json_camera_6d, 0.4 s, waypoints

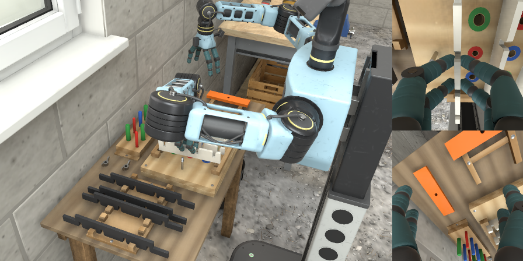R 28 -254 1529, -4 81 59, 62 48 -62, 112, tips 19 -66 131, 19 66 131, -19 66 131, -19 -66 131. L -23 52 1240, 1 82 57, 36 -54 76, 2, tips 18 9 131, 19 -9 131, -19 -9 131, -19 9 130. Base. Camera 836, 4 -81 -59
{"right": {"position": [0.028, -0.254, 1.529], "rotation": [0.780, -0.341, 0.525, 0.625, 0.481, -0.615], "gripper": 0.112, "thumb": [0.019, -0.066, 0.131], "index": [0.019, 0.066, 0.131], "middle": [-0.019, 0.066, 0.131], "ring": [-0.019, -0.066, 0.131]}, "left": {"position": [-0.023, 0.052, 1.240], "rotation": [-0.932, -0.202, 0.300, 0.361, -0.537, 0.762], "gripper": 0.002, "thumb": [0.018, 0.009, 0.131], "index": [0.019, -0.009, 0.131], "middle": [-0.019, -0.009, 0.131], "ring": [-0.019, 0.009, 0.130]}, "base": [0.000, 0.000, 0.000]}

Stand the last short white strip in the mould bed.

{"right": {"position": [0.028, -0.254, 1.528], "rotation": [0.779, -0.341, 0.525, 0.625, 0.481, -0.615], "gripper": 0.112, "thumb": [0.019, -0.066, 0.131], "index": [0.019, 0.066, 0.131], "middle": [-0.019, 0.066, 0.131], "ring": [-0.019, -0.066, 0.131]}, "left": {"position": [-0.025, 0.055, 1.242], "rotation": [-0.929, -0.206, 0.307, 0.369, -0.535, 0.760], "gripper": 0.000, "thumb": [0.018, -0.006, 0.123], "index": [0.019, 0.014, 0.119], "middle": [-0.019, 0.013, 0.119], "ring": [-0.019, -0.010, 0.120]}, "base": [0.000, 0.000, 0.000]}
